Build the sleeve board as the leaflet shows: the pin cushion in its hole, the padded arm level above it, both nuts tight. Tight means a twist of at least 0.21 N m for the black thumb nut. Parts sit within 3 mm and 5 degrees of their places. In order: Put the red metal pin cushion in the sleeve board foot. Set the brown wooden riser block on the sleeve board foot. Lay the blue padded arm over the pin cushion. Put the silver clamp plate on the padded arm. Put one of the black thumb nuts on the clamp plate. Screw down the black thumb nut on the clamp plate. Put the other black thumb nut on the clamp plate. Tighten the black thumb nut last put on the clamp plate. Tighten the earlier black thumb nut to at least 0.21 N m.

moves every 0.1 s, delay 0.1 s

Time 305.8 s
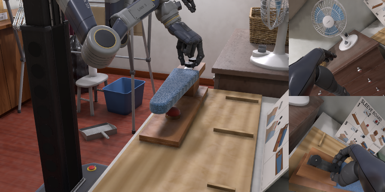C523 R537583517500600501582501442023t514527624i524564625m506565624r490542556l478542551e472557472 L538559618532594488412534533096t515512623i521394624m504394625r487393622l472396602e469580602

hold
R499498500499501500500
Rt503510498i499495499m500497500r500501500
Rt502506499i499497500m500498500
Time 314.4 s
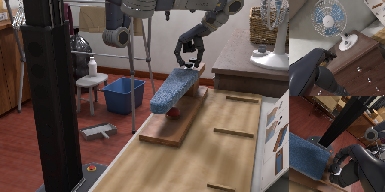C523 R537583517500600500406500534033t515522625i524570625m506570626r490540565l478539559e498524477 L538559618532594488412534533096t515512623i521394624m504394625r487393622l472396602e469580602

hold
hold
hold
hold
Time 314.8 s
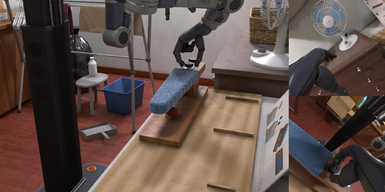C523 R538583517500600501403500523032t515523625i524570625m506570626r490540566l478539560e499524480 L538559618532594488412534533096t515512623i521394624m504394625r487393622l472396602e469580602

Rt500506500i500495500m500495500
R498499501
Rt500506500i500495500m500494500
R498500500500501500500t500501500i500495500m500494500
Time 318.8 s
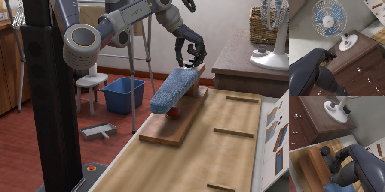C523 R537583518500600499595501530033t515522625i524570626m506571626r490542557l478541552e459553456 L538559618532594488412534533096t515512623i521394624m504394625r487393622l472396602e469580602

R500499499501452500500l500500503
R500499499501452500500r500499505l500500503
R500499499501450500500r500500502l500500502
R500500499500448500500
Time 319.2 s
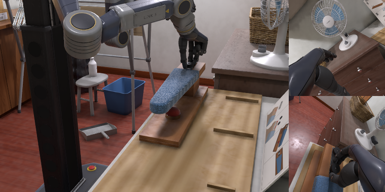C523 R537583518500600499550501586031t516525624i524571626m506571626r490540564l478540557e464544451 L538559618532594488412534533096t515512623i521394624m504394625r487393622l472396602e469580602

R500500499500445501500t498496501e543479520
R499500500500444501500
R500499500500444501500t497494502
R499499500500444501500e543476538
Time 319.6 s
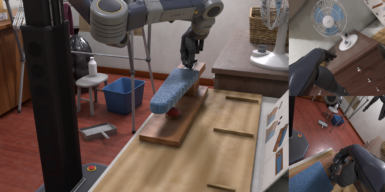C523 R537583517501600499473501596031t515525624i524571626m506571626r490540565l478540558e480536459 L538559618532594488412534533096t515512623i521394624m504394625r487393622l472396602e468580602

R499498501500453501500t500501500l501500501
R499498501500474501500r500500501
hold
Rl500499501
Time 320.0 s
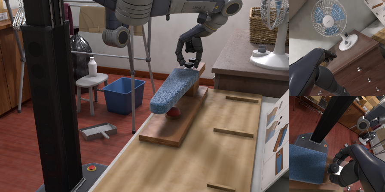C523 R538583518500600500420500560033t514523625i524571626m506571626r490540566l479540559e494528472 L538559619532594488412534533096t515512623i521394624m504394625r487393622l472396602e468580602

hold
hold
Rt501503500i500496500m500497500
Rt501506500i500494500m500494500
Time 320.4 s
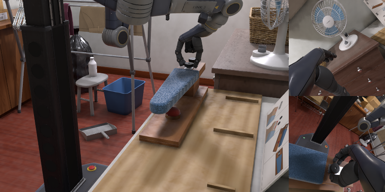C523 R537583517499600500420500560032t514523625i524571626m506571626r490540566l479539560e494528472 L538559618532594488412534533096t515512623i521394624m504394625r487393622l472396602e468580602

R498499500500501499500i500494500
R498499500t500501500i500493500m500494500
Ri500498499m500494499
R499500500500504500500t501506499i500497499m500498499
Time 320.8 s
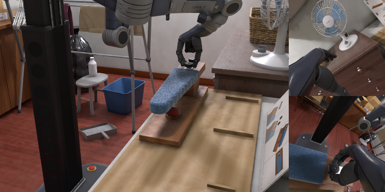C523 R537583517500600500421500561024t515525625i524564626m506565626r490540566l479539560e493529471 L538559618532594488412534533096t515512623i521394624m504394625r487393622l472396602e468580602

R499500500500524500500t501512497i499496498m500497498r500500498l500501498e487507483
R499500500500544500500t502516496i499494498m500496497r500500497l501500497
R498500499501553500500m499495498l501501497
R498499500501555499500t502512497i499495499r500500497l501501497e456522467
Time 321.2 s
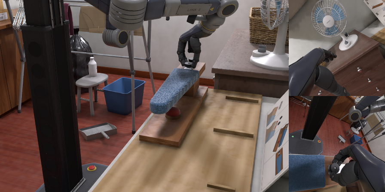C523 R538583517500600499455500589022t514527625i524564625m507565625r490540564l479539558e483535461 L538559618532594488412534533096t515512623i521394624m504394625r487393622l472396602e469580602

R498499500500556499500t502512497r500500497
R499499501500555500500t503513497i499494499m500494498r500500497l500500498
R499499501500552500500r500500497l500500498
R499499501500550500500i499494498l500500498e470522498
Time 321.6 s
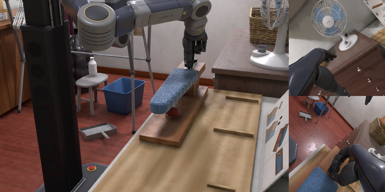C523 R537583517499600500535501594022t514527624i524564626m506565625r490540561l479540555e465543451 L538559618532594488412534533096t515512623i521394624m504394625r487393622l472396602e469580602

R498500501500548499500r500501497l500501498
R498499501500548499500
R499499501500549500500
R499499501499551500500m500493497r499501499l500501498
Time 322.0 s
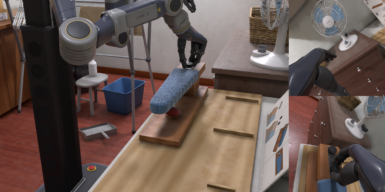C523 R537583517500600501588500547022t514528624i524564625m506565626r490541558l479541552e458553455 L538559618532594488412534533096t515512623i521394624m504394625r487393622l472396602e468580602

R499499501499553500500
R499499500499555500500e526514534
R499499500499555500500t504512497r500501499e536504533
R499499500499556500500e540498536
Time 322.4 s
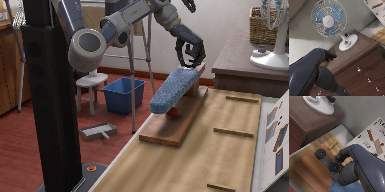C523 R537583517500600501598501480022t514528624i524564625m506565625r490542557l478542551e463559465 L538559618532594488412534533096t515512623i521394624m504394625r487393622l472396602e468580602

R499498500498548500500
R499498501498526500500
hold
R498498500
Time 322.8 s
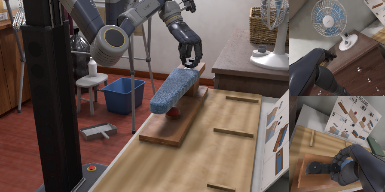C523 R537583518501600501567500426022t515528624i524564625m506565625r490542556l478542551e475558478 L538559618532594488412534533096t515512623i521394624m504394625r487393622l472396602e469580602

Rt502510498m500494498r500501500
Rt501506499i499496499m500496499
Rt500501500i500499500m500499500r500499500
R499499500500491500500t500499500i500501500m500501500r500499500
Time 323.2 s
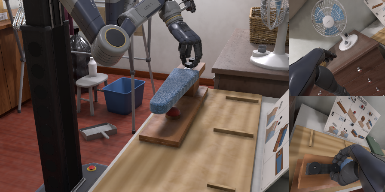C523 R537583517500600500566500425022t516528625i524564625m507565626r490543556l478542551e476558478 L538559618532594488412534533096t515512623i521394624m504394625r487393622l472396602e469580602

R499499500500470500500t500498500i500502500m500502500e483499476
R498499500500452501500t500497500i500504500m500504500
R498500499500445501500t499496500i500504500e467493459
R498500499500445500500m500503500
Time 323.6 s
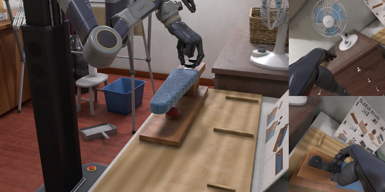C523 R537583518499600500594501467029t516525625i524568626m507569626r490542556l478542551e466557465 L538559618532594488412534533096t515512623i521394624m504394625r487393622l472396602e469580602

R499500500500446499500t500499500i500502500r500499502l500499501
R499500500501447500500m500500499r500497503l501498505e486477469
R499500500501449501500r500499506l500499504
R499499499501451500500l501498504
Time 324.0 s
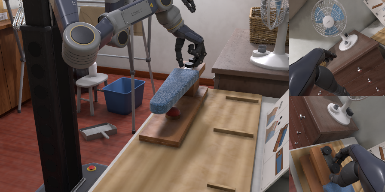C523 R537584518499600499593501536033t515523625i524570626m507571626r490540558l478541552e459551454 L538559618532594488412534533096t515512623i521394624m504394625r487393622l472396602e469580602

R500499499501452500500t499500500r500500503l500499504
R500499499501452500500r500500502
R500500499501449500500t498498500r500500502
R500500499501446500500t498497500r500500502
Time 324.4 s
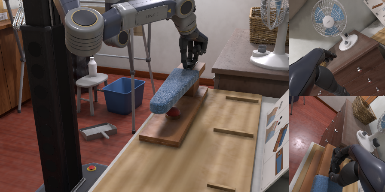C523 R537583518500600499537501593029t517526624i524570626m507570625r490540563l478539558e468541452 L538559618532594488412534533096t515512623i521394624m504394625r487393622l472396602e469580602

R500500499501445501500t497495500l501500501
R500500499500444501500e546477529
R500500500500444500500t496494500
R500499501500444500500
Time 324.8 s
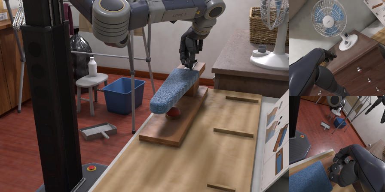C523 R537583517500600500457501590032t515523624i524570626m507570625r490540565l479539559e486532463 L538559618532594488412534533096t515512623i521394624m504394625r487393622l472396602e468580602

R499498501500458501500t501500500r500500501e529482532
R498498501500481501500t501502500
hold
Rt501502500
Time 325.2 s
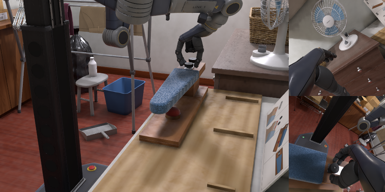C523 R538583518500600501421500561034t514522624i524570626m507570625r490540565l479539559e493528471 L538559619532594488412534533096t515512623i521394624m504394625r487393622l472396602e469580602

Rl500500501
hold
Rt500504500i500494499m500495500
R499500500
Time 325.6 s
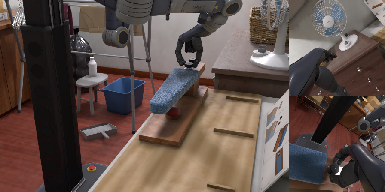C523 R537583517500600501420500561032t515523624i524570626m507570625r490540566l479539560e494528471 L538559618532594488412534533096t515512623i521394624m504394625r487393622l472396602e469580602

Rt500504500i500494500
Rt500498500i500496500m500495500
R499500500500501500500t500498500i499501500
Rt500502500i499499500m499500500
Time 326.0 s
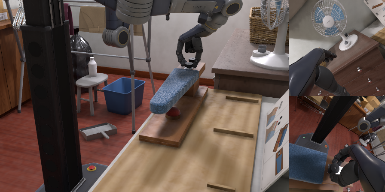C523 R537583518500600500421500561025t515524624i524564625m507564625r490540566l479539560e494528471 L538559618532594488412534533096t515512623i521394624m504394625r487393622l472396602e469580602

R499500499500506500500t501507499i499497499m500499499r500501499l500500499
R499500499500526500500r500500497l500500497
R498500500500545500500t501505499e469517467
R498499499500554499500m500497499r500500497l501500497
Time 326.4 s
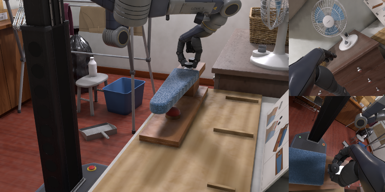C523 R538583518500600500432500574024t515526624i524564625m506565625r490540565l479539559e491530468 L538559618532594488412534533096t515512623i521394624m504394625r487393622l472396602e469580602

R498499499500555499500t501506499r500500497l501501498
R499500500500555500500i500496500l501501498e456519473
R499500500500555500500t501506499m499495498r500501498l500501498
R499500500500553499500i499496499r500501498l500500498e462520488
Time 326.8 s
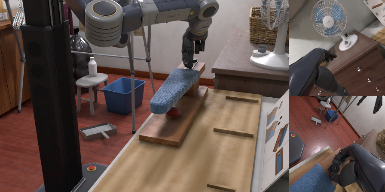C523 R537583517500600500507500600023t514527624i524564625m507565625r490540561l479540555e473539454 L538559618532594488412534533096t515512623i521394624m504394625r487393622l472396602e469580602

R499500500500551499500t502505499l500501498e467535506
R499500500500551499500t502506499r499501498e475537515
R499499500500551500500l500501499
R499499500500552500500
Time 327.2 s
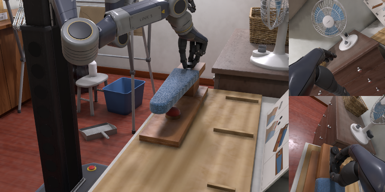C523 R537584518500600500575500566022t514527624i524563625m506565625r490541559l479541553e459551454 L538559618532594488412534533096t515512623i521394624m504394625r487393622l472396602e469580602

R499499500500554500500
R499499500499555500500
R499499500499556500500
R499499500499556500500e534503536
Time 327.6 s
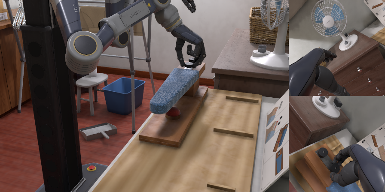C523 R537584518499600501600501493022t515527624i524564625m506565625r490542558l478541553e461560465 L538559618532594488412534533096t515512623i521394624m504394625r487393622l472396602e469580602

R498499500499555500500
R498498500498539500500
R498498500498517500500
Rt501505499m500496499r500501499
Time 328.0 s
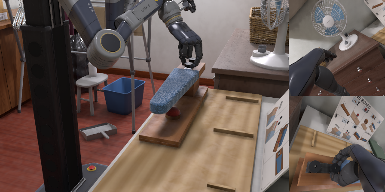C523 R538584517500600500569500427022t515527624i524564625m506565625r490542558l478541553e473561480 L538559618532594488412534533096t515512623i521394624m504394625r487393622l472396602e469580602

Rt501504499i500497499m500497499r500501500
R498499500t500503499
Rt500502500i500499500m500499500
R498499500500499500500t499500500i499500500m500501500r500499500
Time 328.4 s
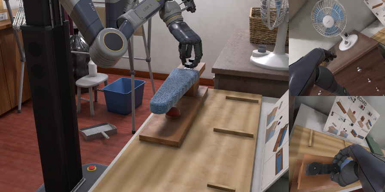C523 R538583517500600500566499425023t515526624i524564625m506565625r490542558l478541553e474561481 L538559618532594488412534533096t515512623i521394624m504394625r487393622l472396602e469580602

R498499500500483501500t500499500i499502500m500502500e491499486
R499500500500461501500t500497500i500503500m500503500
R498500499501448500500t500496500i500504500m500504500e467500463
R498499499501445500500
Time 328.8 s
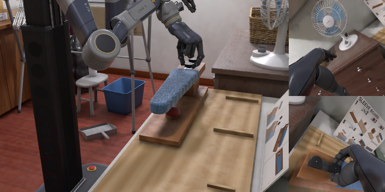C523 R538584518499600499589500455028t515524624i524567625m506568626r490541558l478541553e469561475 L538559618532594488412534533096t515512623i521394624m504394625r487393622l472396602e468579602

R499499500500444500500i500503500r500500501l500500501e473490464
R499499500501444500500r500500502
R499499500501446500500t500501500l500499504
R500499500501448500500r500500502l500499503
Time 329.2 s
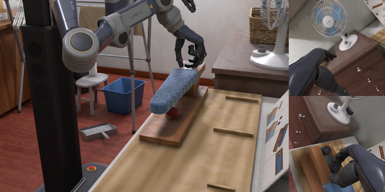C523 R537584517499600499590501544033t515522624i524570626m506570626r490541560l478541554e458555457 L538559618532594488412534533096t515512623i521394624m504394625r487393622l472396602e469580602

R500500499501449500500r500500502l500500503
R500499499501450500500t499499500r500500502l500500502
R500499499502457499500t498497500r500500502
R500499500502476499500r500500502
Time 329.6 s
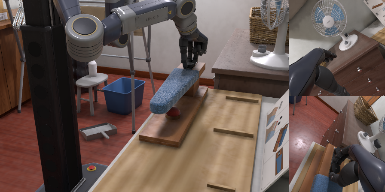C523 R537583518500600499545501589030t517526624i524570626m506570626r490541562l478540557e463547453 L538559618532594488412534533096t515512623i521394624m504394625r487393622l472396602e469580602

R500499499t497495501r500500502l501499501
hold
Rt497495501r500499501
Rt498497501i500494500m500494500r500499502l500499501
R500501499t499498500
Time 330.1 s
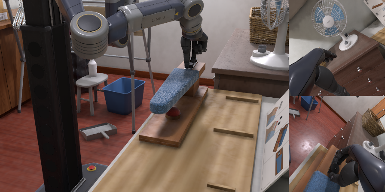C523 R537583518501600500533499595030t516525624i524570626m506570626r490541564l479539559e466546454 L538559618532594488412534533096t515512623i521394624m504394625r487393622l472396602e469580602

Ri500494500m500494500
R500501499500501500500i500494500
Rt499503499i500497499m500497498
R499501499t500516496i499492497m500492496r500500498l501501498
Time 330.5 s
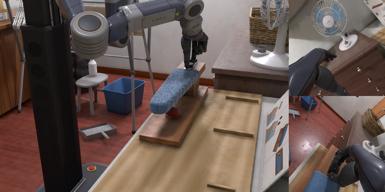C523 R538583518500600501533499594024t516525624i524564626m506565626r490540566l478539559e466546454 L538559618532594488412534533096t515512623i521394624m504394625r487393622l472396602e469580602

R499501499500505500500t502528491i498487495m500487494r500500497e498498498
R499500499500516500500t502531489i497485495m500486494l501501497
R499500499500524500500i497484495m499485494r500500497
R499500500500527500500i497484494r500500497l501500498
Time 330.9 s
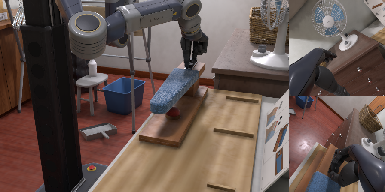C523 R538583517500600500543500590020t516528624i525564625m506564625r490540563l479540557e464546453 L538559618532594488412534533096t515512623i521394624m504394625r487393622l472396602e468580602

R499500500500527500500t504529489l500500498
R500500500500527500500r500500497l500500498
R500500500500527500500e495508504
R499500499500527500500r500501497l500501498
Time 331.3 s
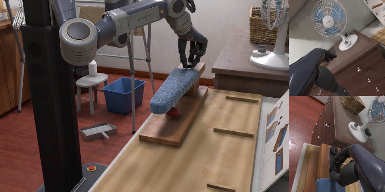C523 R537583517500600500575500566020t515528624i525563625m505563625r490540560l479540555e459550454 L538559618532594488412534533096t515512623i521394624m504394625r487393622l472396602e468580602

R499500499500527500500
R500500499499528500500
R500499499499524500500t506530488r500501498l500501498
R500499499500513499500
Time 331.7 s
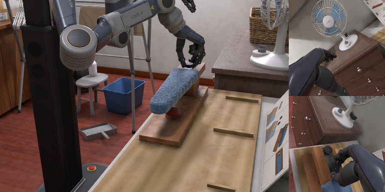C523 R537583518500600500595500531020t513528624i525563625m505564625r490541558l478541553e458555458 L538559618532594488412534533096t515512623i521394624m504394625r487393622l472396602e469580602

hold
Rt509530488i496484494r499502499
hold
R499500499500504500500
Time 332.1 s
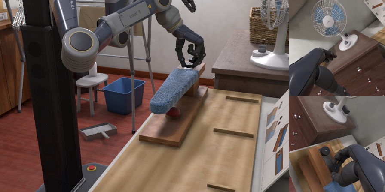C523 R537583517501600500598499520020t513528624i524563625m505563625r490543556l478542551e458557460 L538559618532594488412534533096t515512623i521394624m504394625r487393622l472396602e469580602

R499500499500515500500e507502507
R499499500500524500500t510530488
R499499500500528500500
R499499499500524500500
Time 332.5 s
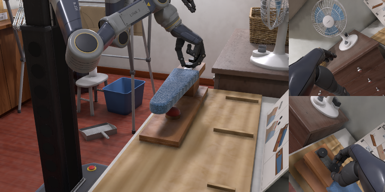C523 R537583517500600500599500490020t513528624i524563625m505563625r490543556l478542551e461559464 L538559618532594488412534533096t515512623i521394624m504394625r487393622l472396602e469580602

R499499499499513500500
hold
R499499499500502500500t512530488
hold
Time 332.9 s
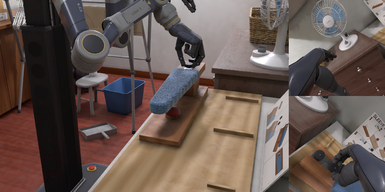C523 R537583517500600500598500479020t512529624i524563625m505563625r490543556l478542551e463560467 L538559618532594488412534533096t515512623i521394624m504394625r487393622l472396602e469580602

hold
R499500500500512500500t513531488i497483494
R499500500500521500500e514500513
R499499500500516500500
